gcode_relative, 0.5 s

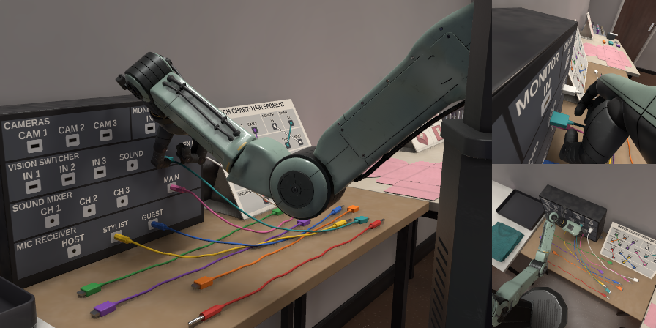R 453 564 954, 26 31 -92, 80 -60 2, 15, tips 23 33 129, 23 81 131, 8 52 86, -13 49 79. Base. Camera -597 243 1205, 96 15 -22, 15 -99 0

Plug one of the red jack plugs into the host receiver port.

G91 G1 X-26.9 Y-28.5 Z17.4 A0.7 B-0.5 C6.7 S10.2
M100 (thumb) -1.1 2.2 -0.4
M100 (index) 0.8 -2.5 0.2
M100 (middle) 0.0 -1.1 -0.2
M100 (ring) 0.0 0.0 0.9
